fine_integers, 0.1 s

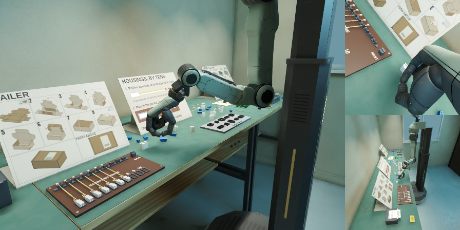R 324 303 842, -9 0 -100, 94 34 -9, 0, tips 22 46 129, 25 65 131, 8 54 76, -14 52 68. Base. Camera -208 944 1157, 57 -78 -26, -81 -59 -2
32408,30251,84198,-17558,-25104,816,0,2230,4551,12850,2474,6529,13102,839,5363,7576,-1417,5213,6754,0,0,0

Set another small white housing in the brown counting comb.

31801,33501,81282,-18267,-25409,36,0,2289,5084,12545,2577,5941,12785,835,5379,7631,-1420,5220,6756,9,0,-5
